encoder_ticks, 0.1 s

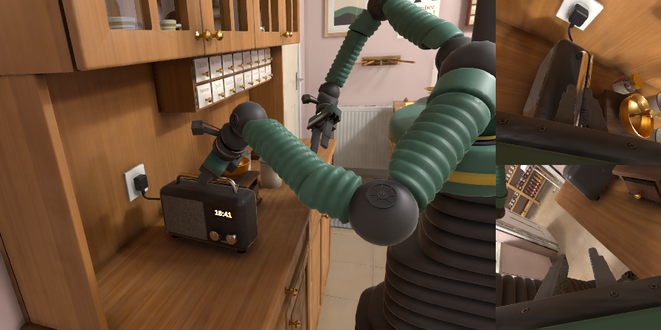R joints 40 53 25 111 -141 -56 72, 414 -106 1031, -9 85 -52, 79 -26 -56, 34. L joints 72 122 101 113 55 -63 42, 623 229 1035, 68 -31 -66, -2 -91 41, 12. Torso joints 777. Base. Camera 143 913 1353, 43 -84 -33, -90 -44 -6
2505,2656,2329,3310,439,1414,2871,34,2870,3441,3195,3333,2679,1336,2520,12,777,0,0,2048

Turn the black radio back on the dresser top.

2505,2657,2329,3308,439,1413,2872,34,2861,3440,3194,3330,2660,1328,2545,0,777,0,0,2048
